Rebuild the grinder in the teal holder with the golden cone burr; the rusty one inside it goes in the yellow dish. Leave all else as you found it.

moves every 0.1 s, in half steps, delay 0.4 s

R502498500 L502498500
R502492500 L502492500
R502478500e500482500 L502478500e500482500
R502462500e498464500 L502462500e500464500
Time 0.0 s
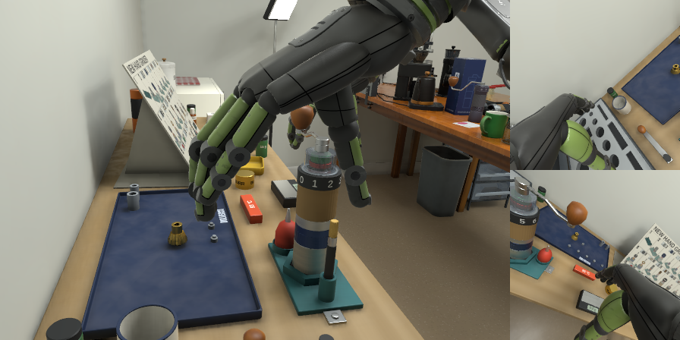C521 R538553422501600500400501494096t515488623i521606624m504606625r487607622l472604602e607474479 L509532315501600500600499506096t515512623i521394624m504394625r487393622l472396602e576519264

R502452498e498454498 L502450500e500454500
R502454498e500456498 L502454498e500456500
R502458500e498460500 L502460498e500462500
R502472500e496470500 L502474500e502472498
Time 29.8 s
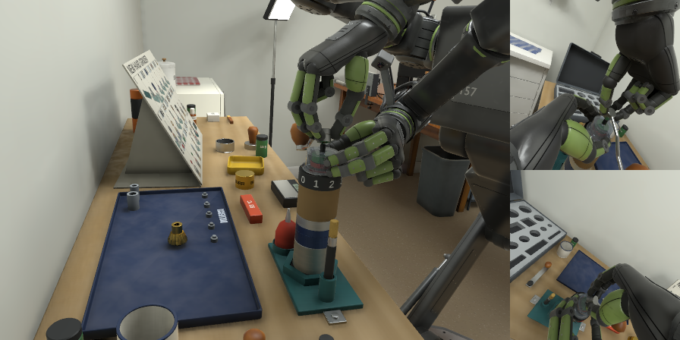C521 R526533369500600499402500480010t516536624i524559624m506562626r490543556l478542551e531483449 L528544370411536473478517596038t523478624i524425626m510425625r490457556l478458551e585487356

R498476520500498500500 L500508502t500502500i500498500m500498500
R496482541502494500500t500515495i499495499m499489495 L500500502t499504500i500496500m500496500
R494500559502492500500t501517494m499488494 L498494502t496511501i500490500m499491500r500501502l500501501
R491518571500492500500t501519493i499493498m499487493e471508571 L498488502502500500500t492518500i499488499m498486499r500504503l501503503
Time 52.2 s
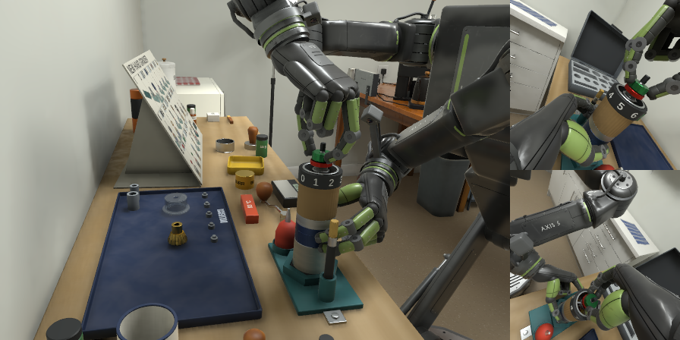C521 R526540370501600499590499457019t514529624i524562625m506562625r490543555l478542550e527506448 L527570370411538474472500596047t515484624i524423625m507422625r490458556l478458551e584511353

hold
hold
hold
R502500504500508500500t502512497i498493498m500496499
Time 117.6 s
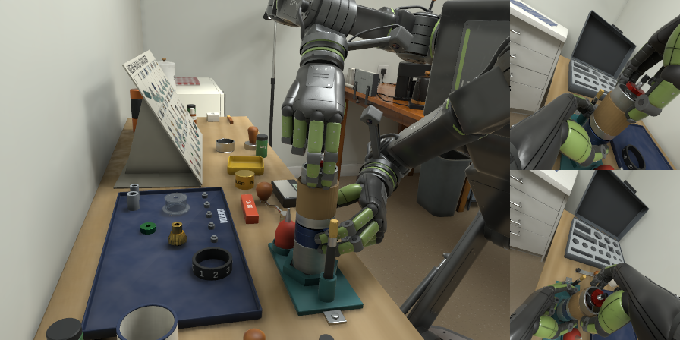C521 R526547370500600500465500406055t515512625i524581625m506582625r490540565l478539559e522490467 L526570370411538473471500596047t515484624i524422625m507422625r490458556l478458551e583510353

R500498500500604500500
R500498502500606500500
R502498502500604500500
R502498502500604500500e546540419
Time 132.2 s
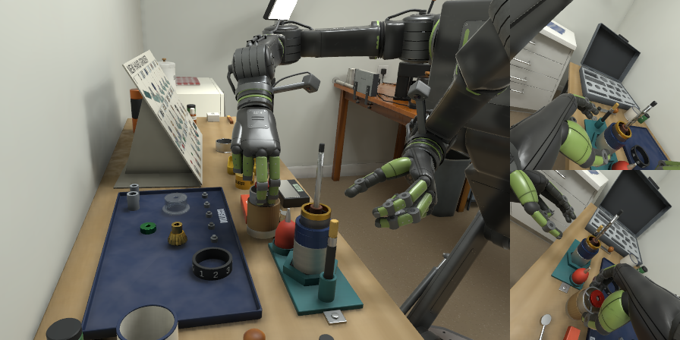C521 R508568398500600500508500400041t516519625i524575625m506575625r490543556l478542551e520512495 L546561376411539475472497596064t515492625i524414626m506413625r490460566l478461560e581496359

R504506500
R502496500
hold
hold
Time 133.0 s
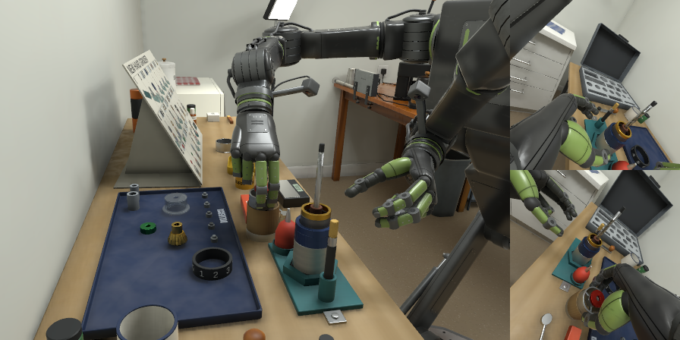C521 R508569398501600500508500400041t516518625i524574625m506575625r490543556l478542551e520513495 L545561376411539475472497596064t515492625i524414626m506413625r490460566l478461560e581496359

Rt500506499i499497499m500497499 L487504495e503514490
R502494500t500499500i500501500m500501500 L479508492e505526485
R502486500t500497500i500503500m500503500 L473512489498500500500e506530479
R504470500t500495500i500505500m500505500r500500501 L464514485e506530481
R504456500t500483499i500518500m500517500r500499502l500500503 L458516484498500502500e505532487
R506440497500504498500t500483499m500517500r500498506l501498505 L458516484498500502500e505530487
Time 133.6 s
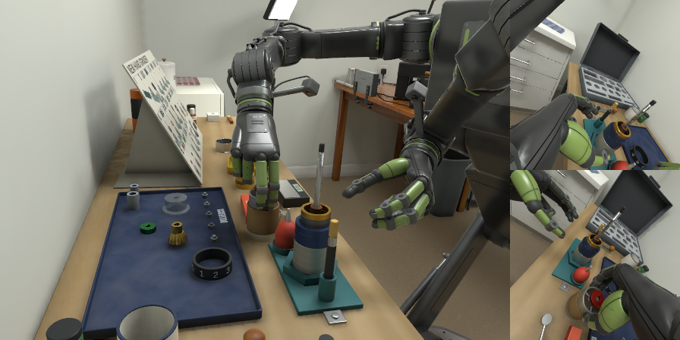C521 R508569398501600500508500400043t515517625i524575625m506575625r490543556l478542551e520513495 L543562376411539475472497596064t515492625i524414626m506413625r490460566l478461560e582499357

R507432493497510494500t500489500r500499504l501498506 L460516484498500500500e500522496
R516444482495524486500m500503500r500497504 L467514487498500500500
R524462474492540479500r500498504 L473512491e502518498
R527476469489546473500t500501500l500500502 L483506494e505524491
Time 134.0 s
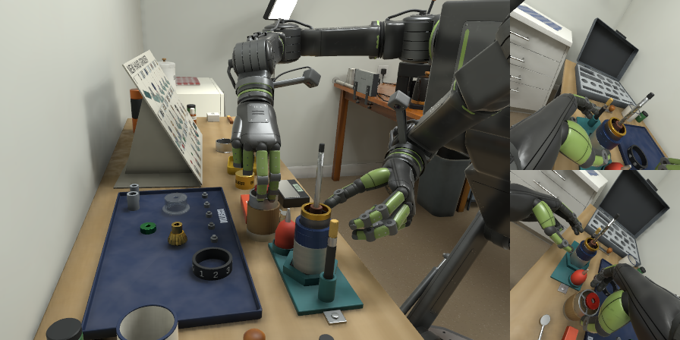C521 R508563398501600500507500400068t515505624i524589626m506588626r490542557l478542553e520509495 L535566373411538474472498596064t515492625i524414626m506413625r490460566l478461560e583505354

R527484469487546473500 L493502495e505518491
R529486469489548473500r500501501 Le503508494
R529486471489548473500r500501501l501499501 L502498500
R527486471490546475500r500501501
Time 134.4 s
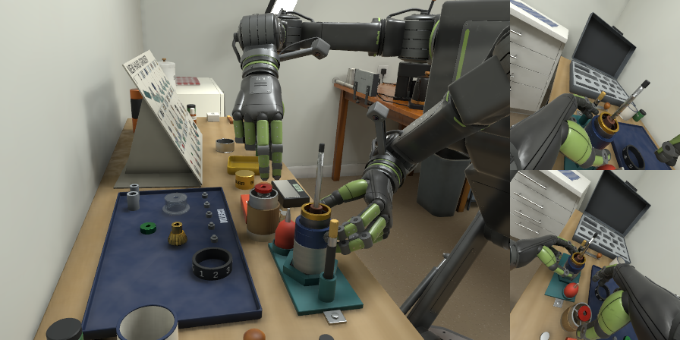C521 R512552394512599494485495401081t515498625i524594625m506594626r490539564l478540558e520506495 L527569370411538474471500596064t515492625i524414626m506413625r490460566l478461560e583509353

R526486473490542475500
R524490478492536479500e497498490
R518492482492530483500e499496490
R513492487495522488500
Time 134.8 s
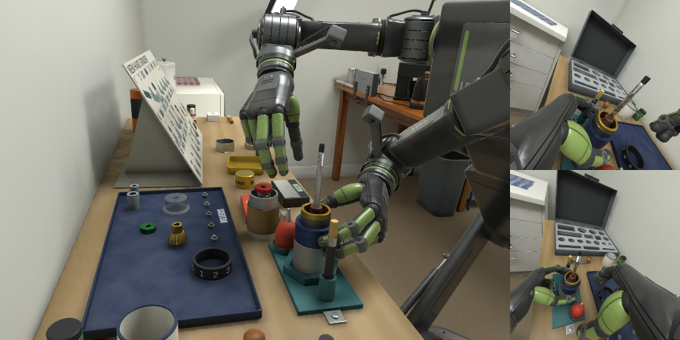C521 R518549387527594479451494413080t515499624i524594625m506594626r490540565l479539560e519506495 L527569370411538474472500596064t515492625i524414626m506413625r490460566l478461560e584510352

R511498493497514492500
R508492495498508496500
hold
hold
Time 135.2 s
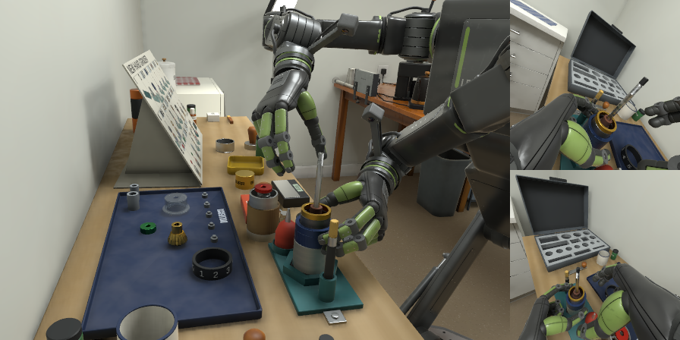C521 R523548382534588466430499429080t515499624i524594625m506594626r490540566l479539560e519505493 L527570370411538474472500596064t515492625i524414626m506413625r490460566l478461560e584510353

hold
hold
hold
R504500500
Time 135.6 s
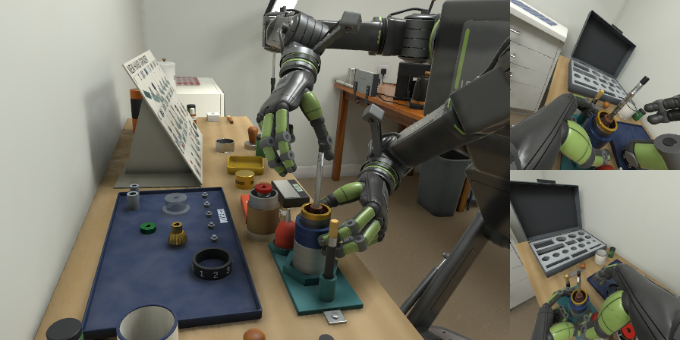C521 R523547381534587464427500431080t515499624i524594625m506594626r490540566l479539560e519505493 L527569370411538474472500596064t515492625i524414626m506413625r490460566l478461560e584510353

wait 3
Ri499501500m500499499
Rt499497500i497504500m499487497
Rt500493500i495507500m499464483
Rt500490499i493509499m500457464
Rt500492498i494506498m501468459
Rt500496499m501487472
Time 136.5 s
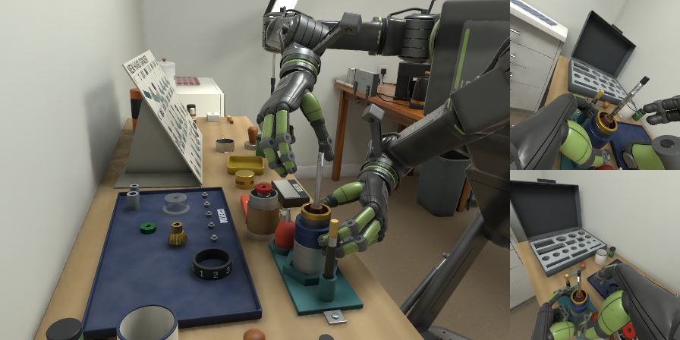C521 R523547381534587464427500431080t515499624i523595625m506592625r490540566l479539560e519505493 L527569370411538474472500596064t515492625i524414626m506413625r490460566l478461560e584510353

hold
Ri500501500m500499494
Rm500500496
hold
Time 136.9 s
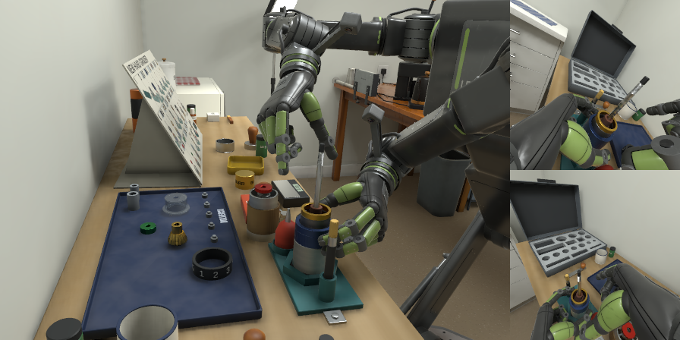C521 R523547381534587464427500431071t515489623i516605624m506545584r490540566l479539560e519505493 L527569370411538474472500596064t515492625i524414626m506413625r490460566l478461560e584510353

hold
R505502493t500511501i500488502 Lt500489500i500511500m500512500
R505508487
R506514481t500514501i500486501 Lt500499500i500502500m500503500
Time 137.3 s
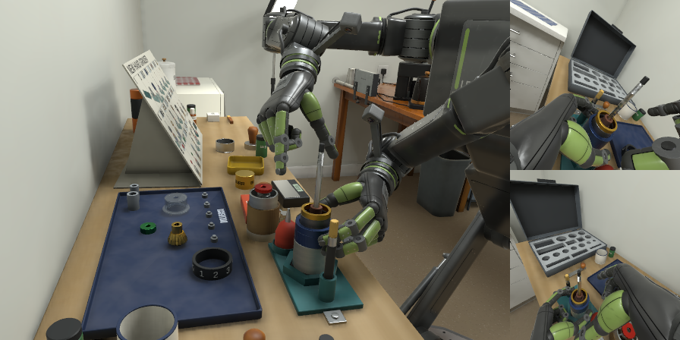C521 R523547381534587464427500431072t515488623i515606624m506544575r490540566l479539560e519505493 L527569370411538474472500596064t515492625i524414626m506413625r490460566l478461560e584510353

R508518475t500512500i500489500 Lt501494499i499501499m500501498r500500499l501500499
R507520473t500504500i500498500 Lt501481497i499507499m500507498r500500497l501500497
R508520475t500514500i500488500m500500498r500500498l500500498 Lt502470493i499513498m499513496
R508520477t500503500i500497500m500500499r499500500l500500499 Li499513498m499514497r500500497l501500497
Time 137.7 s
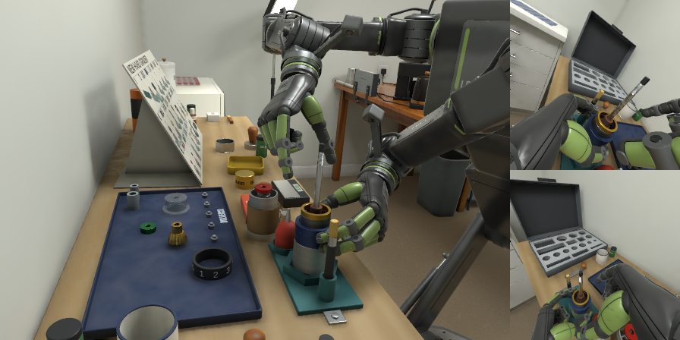C521 R524550378534587464427500431050t515502625i515590626m506544575r490540566l479539560e519507490 L527569370411538474472500596052t515487625i524420626m506420626r490460566l478461560e584510353

R508522479t501514499i501486499m500500498r500500499l500500499 Lt502470492i499518497m500518496r500500497
R506526483t500498500i500502500m500500501r500500501l500500501 L504500500m500518496r500500497l500500498
R505528487r500500501 L504504500t502470492r500500497l500500498
R505526491i499506500 Lt502469492r500500497l500500498
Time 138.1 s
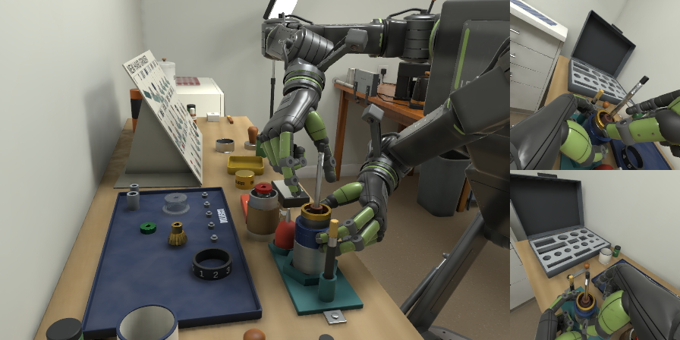C521 R525554374534587464427500431035t515512625i515581626m506544573r490540565l479539559e519509485 L526569370411538474472500596048t515483624i524420625m506420625r490460563l479461557e584510353

R504524496
R502520498 Lr500499498l500499498
R502512500
R502504500
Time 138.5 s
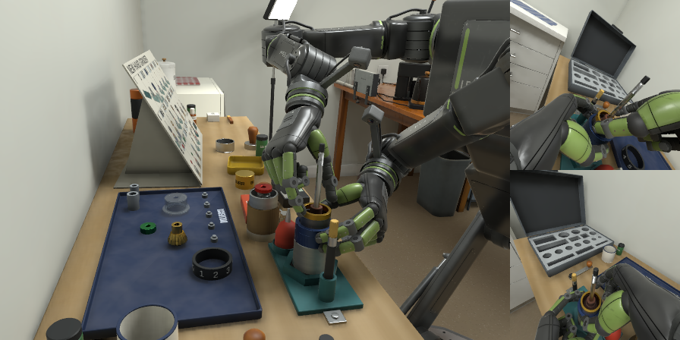C521 R526560371534587464427500431037t515511625i515583626m506544574r490540566l479539560e519513481 L527570370411537474471500596047t516484624i525421625m507421625r490460560l479461554e584510353

Lr500499499l500499499
L502502500500500500500
hold
Rt500507500i500495500 Lt501469492m499516496r499499499l500499499
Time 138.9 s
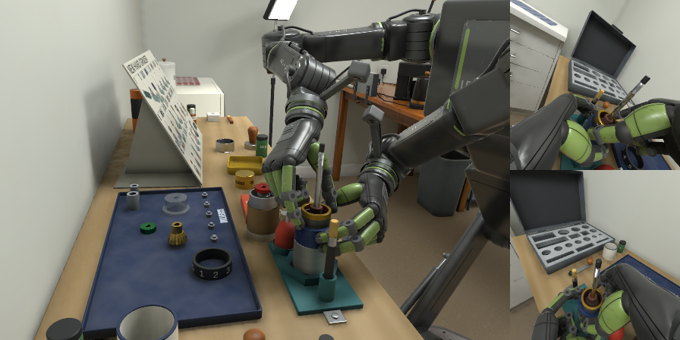C521 R526563371534587464427500431038t515510625i515583626m506544574r490540566l479539560e519515481 L527570370411537474471500596047t516484624i525421625m507421625r490460558l478460552e584510353

Rt500513500i500489500
Ri500489500
Rt500504499i500496499m500500499 Lr500499499
Rt501506498i501492498m500500497r500500498l500500498
Rt501510498i502488498r500500497l501500497
Rm500500497r500500497
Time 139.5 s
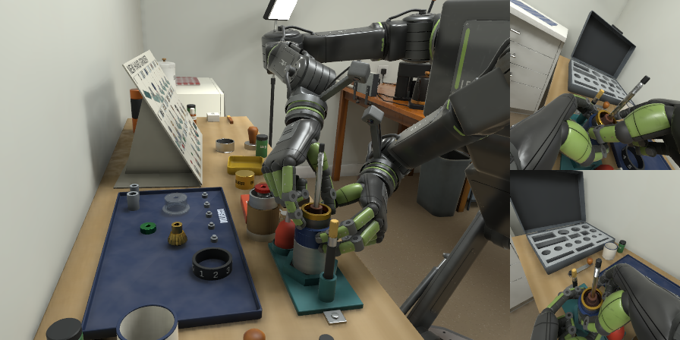C521 R526563371534587464427500431026t515519625i515576626m506544574r490540566l479539560e519515481 L526570370411537473471500596047t516484624i525421625m507421625r490458556l478458551e583510353

Rt500510498i501488498m500500497r500500497l501501497
R504498500m500500497r500500497
Rt501509498m500500497r500500497l500500498
Rm500500497r500500497l500500498
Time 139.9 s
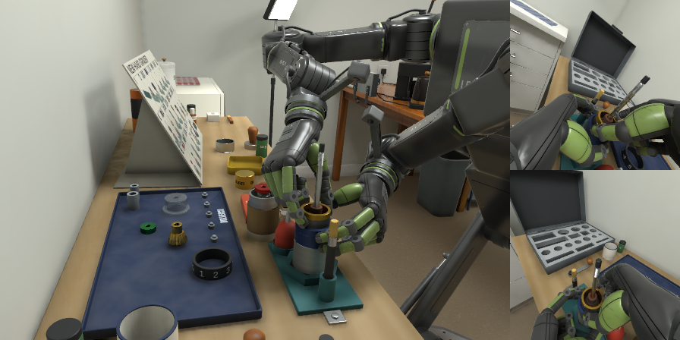C521 R525563370534587464427500431022t515522624i515574625m506544571r490540563l479539557e519515481 L526570370411537473471500596047t516484624i525421625m507421625r490457556l478458550e583510353

hold
R504492500m500500497r500501498l500501498e498486500
R504482500e498484500
R504464500e498480502
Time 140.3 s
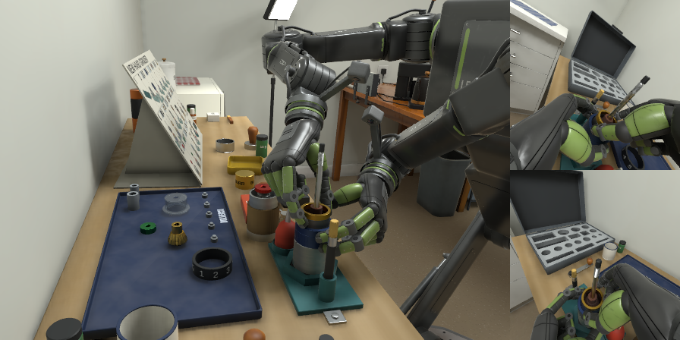C521 R525563370534587463427500431022t515522624i515574625m506544567r490540559l479540554e519515481 L526570370411537473471500596047t516484624i525421625m507421625r490457556l478458550e583510353

R500448502m500501498r500501499l500501499
R500430500
R502414500
R504402500r499501499 Lt500469492r500499500
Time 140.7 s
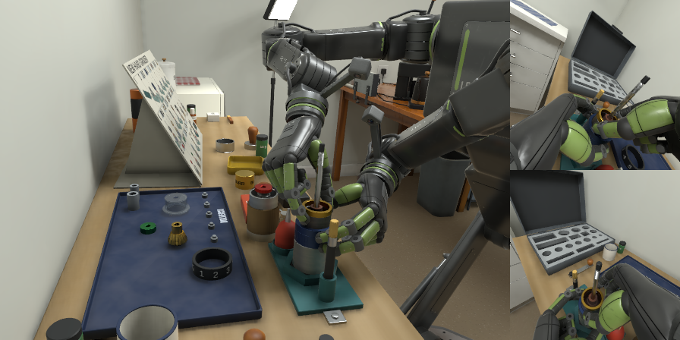C521 R526560370534587464427500431022t515522624i515574625m506544564r490541558l478541552e519512481 L526570370411537473471500596047t516484624i525421625m507421625r490457556l478458550e584510353

R500394500e502446500
R486402497500506500500e504448496
R467424493500516500500e505458489
R445474487500526500500
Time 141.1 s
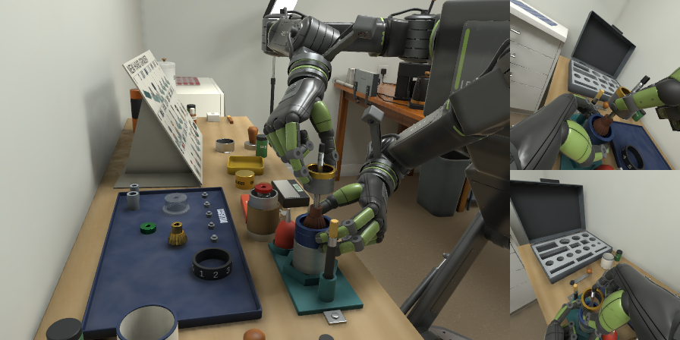C521 R526543371534587463427500431023t515522624i515574625m506545563r490542557l478541551e519504482 L526570370411537473471500596047t516484624i525421625m507421625r490457556l478458550e584510353

R426520485500534500500
R416544484500538500500
R416546484500538500500
R418546484500538502500e502516464
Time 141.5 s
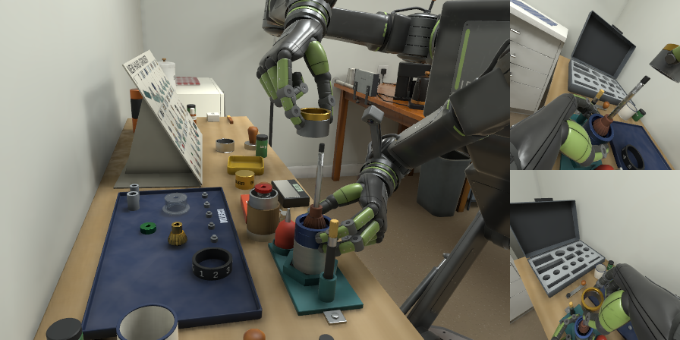C521 R518528369530587460420500440023t515522624i515573625m506545563r490542556l478541551e519496480 L527570370411537473471500596047t516484624i525421625m507421625r490457556l478458550e584511353

R418544484498538502500e504514459
R418544484498538502500
R418546484500538500500
R420548484500538500500
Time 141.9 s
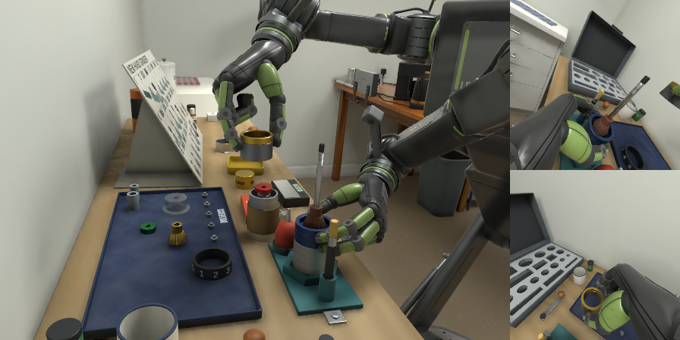C521 R499539365518587454407500464023t515522624i515573625m506545563r490542556l478541551e520500473 L526570370411537473471500596047t516484624i525421625m507421625r490457556l478458550e584511353

R424556485500538502500
R445574487500528502500
R467590491498516502500e516546456
R486592497498508502500
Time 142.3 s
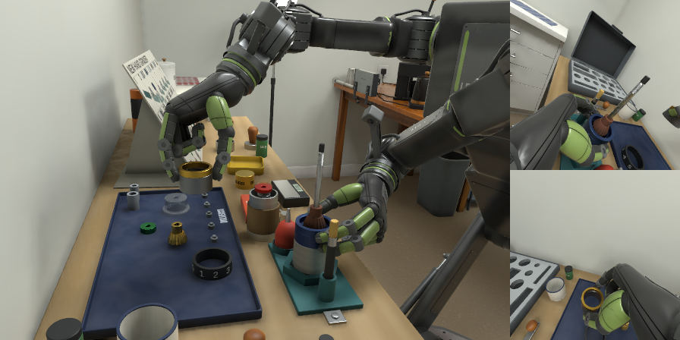C521 R480549362505587450400501491023t515522624i515573625m506545563r490542556l478541551e521505463 L526570370411537473471500596047t516484624i525421625m507421625r490457556l478458550e584511353

R498582500
R504570502
R504552500
R502530500 Lt499469491
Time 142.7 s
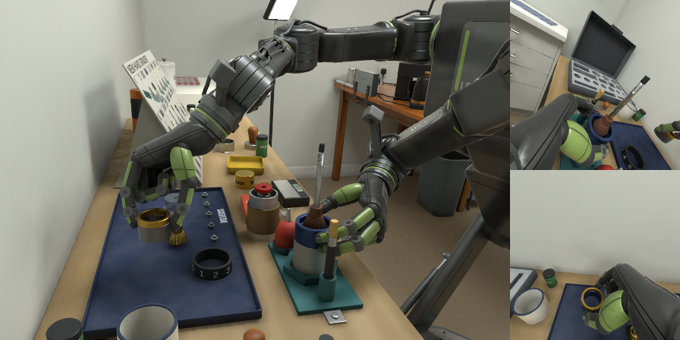C521 R471567360497586450400500506023t515522624i515573625m506545563r490542556l478542551e525514454 L526570370411537474471500596047t516484624i525421625m507421625r490457556l478458550e584510353

R502516500
hold
hold
L504502500
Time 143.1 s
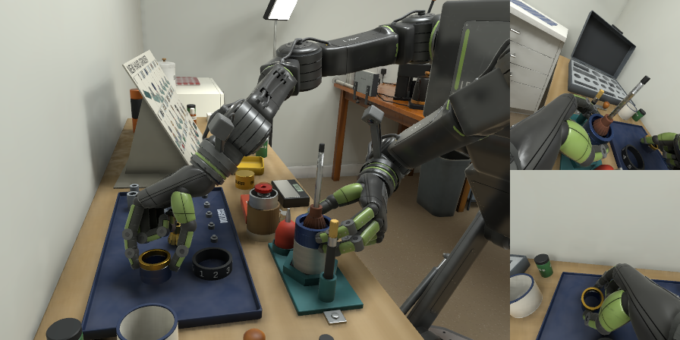C521 R471580360497587450400500506023t515522624i515573625m506545563r490542556l478541551e527521452 L526570370411537474471500596047t516484624i525421625m507421625r490457556l478458550e584511353

hold
hold
hold
R502496502
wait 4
R502500502
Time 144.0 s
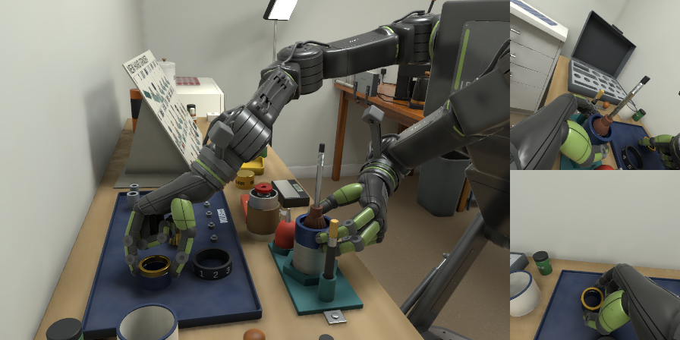C521 R471580360496586450400500506023t515522624i515573625m506545563r490542556l478541551e527522452 L526570370411537474471500596047t515484624i525421625m507421625r490457556l478458550e584510353

R502504502
R502506500
R502504500
R502504500
R502504502
R502496502 L502498500500500500500
hold
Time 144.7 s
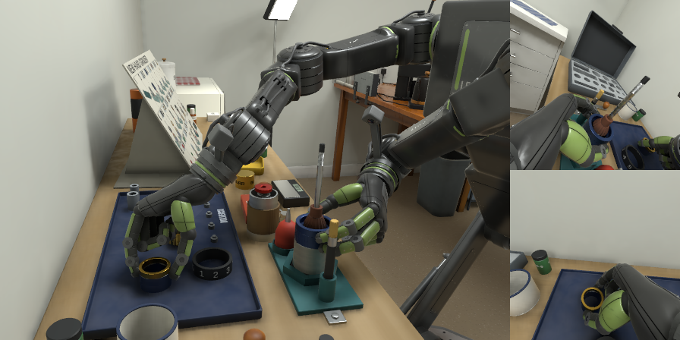C521 R471582360497586450400500506023t515522624i515573625m506545563r490542556l478541551e527523452 L526570370411537474471500596047t515484624i525421625m507421625r490457556l478458550e584510353

hold
hold
hold
hold
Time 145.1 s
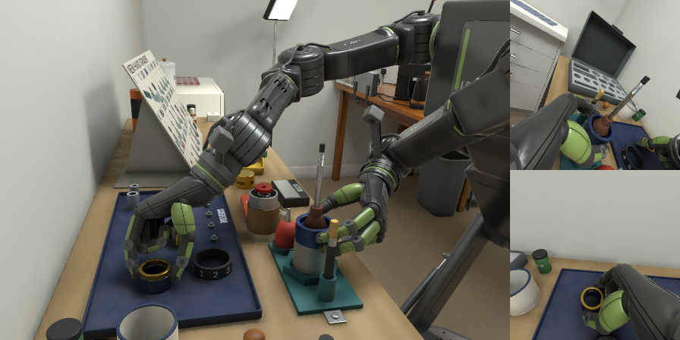C521 R471582360497586450400500506023t516521624i515573625m506545563r490542556l478541551e527523452 L526569370411537473471500596047t515484624i524421625m506421625r490457556l478458550e584510353

Rt500507499i501493499
Rt500502500i500498500
Rt500498500i500502500
Rt500497500i500504500
Rt500493500i500506500m500500501r500500501l500500501
Rt500492500i500507500m500499505r500500503
Rm500499506r500499503l501498505
Ri500502500m500500506r500498507l501499503
Rm500500506r500499505
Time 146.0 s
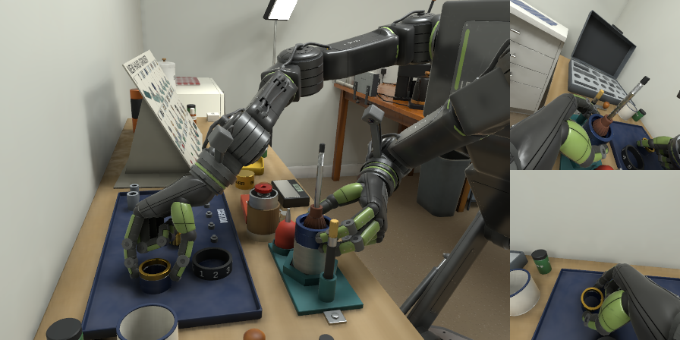C521 R471582360496586450400500506027t515518624i515577625m506545563r490542556l478541551e527523452 L526570370411537474471499596047t515484624i524421625m506421625r490457556l478458550e584510353

Rm500500505r500499504l500500502
Rr500500502
Rr500500502
Rl500500502
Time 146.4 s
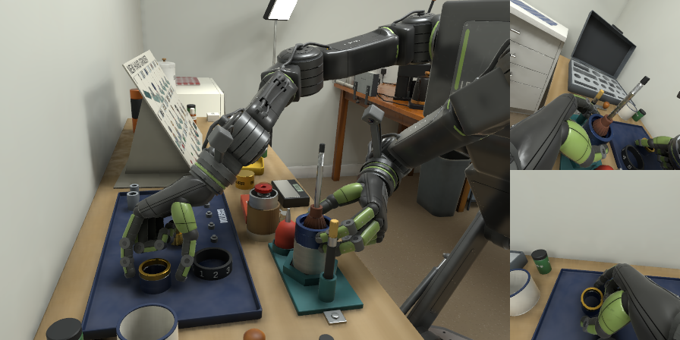C521 R471582360496586450400500506037t515511624i515582625m506544571r490540563l478540555e527523452 L526570370411537474471499596047t515484624i524421625m506421625r490457556l478458550e584510353

R504490500
R504478500
R502462502m500500501
R502446502l501499501
R504430502
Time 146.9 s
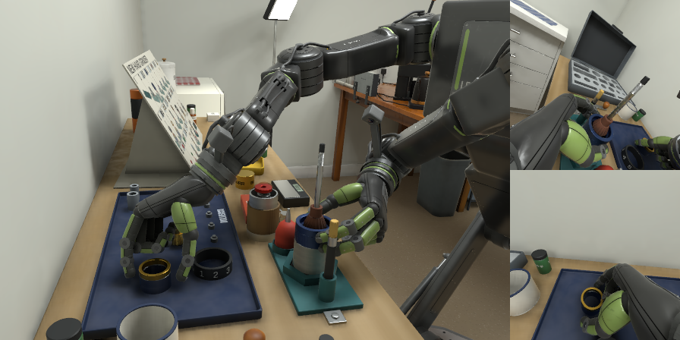C521 R471581360497586450400500506037t515511624i515582625m506544574r490540566l478540558e527523452 L526570370411537474471499596047t515484624i524421625m506421625r490457556l478458550e584510353

R515418507500494500500
R538422518502482500500e479456552
R559436530502472500500e477460573 Lt501469492i498517497m500516497
R574458539500466500500e478474579
